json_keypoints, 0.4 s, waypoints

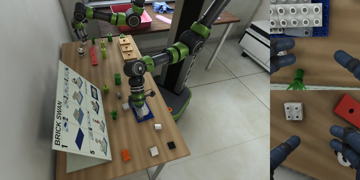R 402 -622 833, 0 0 -100, 1 100 0, 43, tips 0 -31 145, 12 30 147, -12 30 147. L 657 99 820, 0 0 -100, 62 79 0, 53, tips 0 35 132, 12 -35 137, -12 -34 133. Base. Camera 994 325 1464, -53 -38 -76, -61 80 2
{"right": {"points": [402.2, -621.9, 952.9, 402.1, -653.8, 832.9, 402.7, -590.4, 832.8], "thumb": [0.0, -30.7, 145.2], "index": [11.5, 30.0, 146.7], "middle": [-11.5, 29.6, 146.7]}, "left": {"points": [657.0, 99.0, 939.8, 679.8, 127.2, 819.8, 635.0, 70.1, 819.7], "thumb": [0.0, 35.1, 132.5], "index": [11.5, -35.4, 136.6], "middle": [-11.5, -33.6, 133.3]}, "base": [0.0, 0.0, 0.000]}

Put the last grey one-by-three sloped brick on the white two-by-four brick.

{"right": {"points": [402.4, -622.8, 953.0, 402.2, -654.7, 833.0, 402.9, -591.1, 832.9], "thumb": [0.0, -30.9, 145.2], "middle": [-11.5, 29.8, 146.7]}, "left": {"points": [626.0, 20.1, 972.2, 648.8, 49.0, 852.3, 604.2, -9.1, 852.1], "index": [11.5, -34.8, 134.4], "middle": [-11.5, -33.4, 133.2]}, "base": [0.0, 0.5, 0.000]}
